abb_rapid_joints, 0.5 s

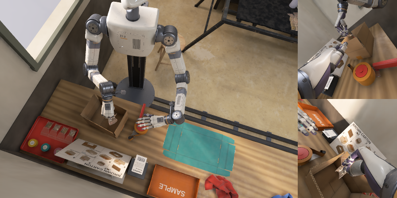R joints 23 12 -33 115 5 -86 28, 538 -59 1028, 12 4 -99, 97 19 13, 0, tips 13 37 125, 25 49 125, 5 51 126, -10 43 56, -22 42 51. L joints 17 28 -7 86 88 -80 -73, 523 191 963, 10 -41 -91, -21 88 -42, 30, tips 56 -104 74, 27 -144 97, 5 -153 102, -18 -145 97, -40 -123 85. Torso joints 839. Base. Camera 875 156 2241, -38 0 -92, -14 99 6
T_ROB_R: MoveAbsJ [22.9,12.2,-33.2,114.7,5.1,-85.9,27.7], vmax, fine, tool0;
T_ROB_R: g_MoveTo 0.0;
T_ROB_R: Set_thumb [12.9,37.0,124.8];
T_ROB_R: Set_index [24.6,49.3,125.4];
T_ROB_R: Set_middle [5.4,51.2,126.0];
T_ROB_R: Set_ring [-10.0,43.1,55.7];
T_ROB_R: Set_little [-21.9,41.8,50.9];
T_ROB_L: MoveAbsJ [17.2,27.6,-6.9,85.7,87.8,-79.6,-72.5], vmax, fine, tool0;
T_ROB_L: g_MoveTo 29.7;
T_ROB_L: Set_thumb [55.7,-103.7,74.2];
T_ROB_L: Set_index [26.8,-143.5,96.9];
T_ROB_L: Set_middle [4.6,-153.2,101.7];
T_ROB_L: Set_ring [-17.6,-145.0,97.2];
T_ROB_L: Set_little [-39.8,-123.2,85.3];
Set_torso [839.1];
Set_base [0.0,0.0,0.0];

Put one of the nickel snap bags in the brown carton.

T_ROB_R: MoveAbsJ [20.2,12.0,-33.3,96.5,11.2,-73.8,25.4], vmax, fine, tool0;
T_ROB_R: Set_thumb [16.4,54.9,118.6];
T_ROB_R: Set_index [21.5,40.8,121.6];
T_ROB_R: Set_middle [5.5,43.6,121.2];
T_ROB_R: Set_ring [-10.1,43.4,55.5];
T_ROB_R: Set_little [-21.5,41.8,50.8];
T_ROB_L: MoveAbsJ [17.3,27.6,-6.9,85.7,87.8,-79.6,-72.4], vmax, fine, tool0;
T_ROB_L: g_MoveTo 30.1;
T_ROB_L: Set_thumb [55.5,-103.7,74.3];
T_ROB_L: Set_index [26.8,-142.8,97.5];
T_ROB_L: Set_middle [4.8,-153.8,101.6];
T_ROB_L: Set_ring [-17.9,-145.4,97.1];
T_ROB_L: Set_little [-39.5,-122.4,86.1];
